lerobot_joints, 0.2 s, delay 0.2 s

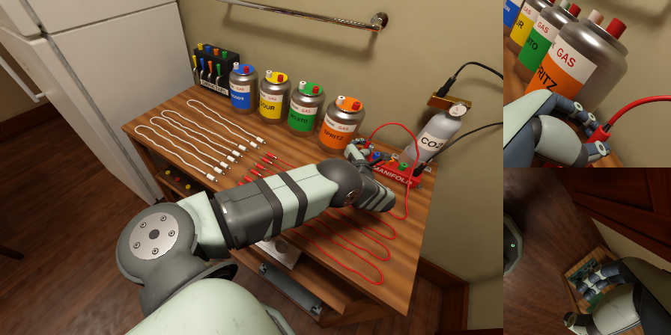R joints 163 0 -66 122 27 -69 -13, 108 -431 252, -48 69 -53, -21 -68 -70, 26, tips 13 20 104, 20 58 105, 5 59 105, -8 34 56. L joints 93 -13 11 49 62 28 123, 734 226 83, 100 0 -10, 1 -100 7, 12, tips 14 -23 105, 19 -47 105, 7 -47 105, -8 -36 47. Torso joints 593. Base. Head 52 50. Camera 102 59 582, 40 50 -77, 78 -62 0
{"right_j1.pos": 163.0, "right_j2.pos": -0.2, "right_j3.pos": -66.5, "right_j4.pos": 122.2, "right_j5.pos": 27.1, "right_j6.pos": -69.2, "right_j7.pos": -13.2, "right_grip.pos": 32, "right_thumb_x.pos": 12.8, "right_thumb_y.pos": 20.1, "right_thumb_z.pos": 104.4, "right_index_x.pos": 19.9, "right_index_y.pos": 58.4, "right_index_z.pos": 105.3, "right_middle_x.pos": 5.1, "right_middle_y.pos": 58.6, "right_middle_z.pos": 105.5, "right_ring_x.pos": -8.4, "right_ring_y.pos": 33.8, "right_ring_z.pos": 55.7, "left_j1.pos": 92.7, "left_j2.pos": -12.9, "left_j3.pos": 10.9, "left_j4.pos": 49.1, "left_j5.pos": 61.8, "left_j6.pos": 28.1, "left_j7.pos": 123.0, "left_grip.pos": 15, "left_thumb_x.pos": 13.5, "left_thumb_y.pos": -22.6, "left_thumb_z.pos": 104.7, "left_index_x.pos": 18.6, "left_index_y.pos": -47.4, "left_index_z.pos": 105.2, "left_middle_x.pos": 6.8, "left_middle_y.pos": -47.3, "left_middle_z.pos": 105.2, "left_ring_x.pos": -8.3, "left_ring_y.pos": -36.0, "left_ring_z.pos": 46.8, "t1.pos": 592.8, "forward.pos": 0.0, "left.pos": 0.0, "turn_left.pos": 0.0, "pan.pos": 51.6, "tilt.pos": 50.0}

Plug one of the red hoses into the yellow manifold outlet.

{"right_j1.pos": 163.0, "right_j2.pos": -0.2, "right_j3.pos": -66.6, "right_j4.pos": 122.2, "right_j5.pos": 27.1, "right_j6.pos": -69.2, "right_j7.pos": -13.3, "right_grip.pos": 32, "right_thumb_x.pos": 12.5, "right_thumb_y.pos": 20.0, "right_thumb_z.pos": 104.4, "right_index_x.pos": 20.1, "right_index_y.pos": 58.2, "right_index_z.pos": 105.5, "right_middle_x.pos": 5.1, "right_middle_y.pos": 58.8, "right_middle_z.pos": 105.5, "right_ring_x.pos": -8.4, "right_ring_y.pos": 33.7, "right_ring_z.pos": 55.4, "left_j1.pos": 92.8, "left_j2.pos": -12.8, "left_j3.pos": 10.9, "left_j4.pos": 49.2, "left_j5.pos": 61.8, "left_j6.pos": 28.1, "left_j7.pos": 123.0, "left_grip.pos": 30, "left_thumb_x.pos": 13.8, "left_thumb_y.pos": -16.2, "left_thumb_z.pos": 104.3, "left_index_x.pos": 18.0, "left_index_y.pos": -56.5, "left_index_z.pos": 105.2, "left_middle_x.pos": 6.0, "left_middle_y.pos": -57.3, "left_middle_z.pos": 105.3, "left_ring_x.pos": -8.3, "left_ring_y.pos": -35.0, "left_ring_z.pos": 48.8, "t1.pos": 592.9, "forward.pos": -0.1, "left.pos": 0.1, "turn_left.pos": 0.0, "pan.pos": 51.5, "tilt.pos": 50.0}
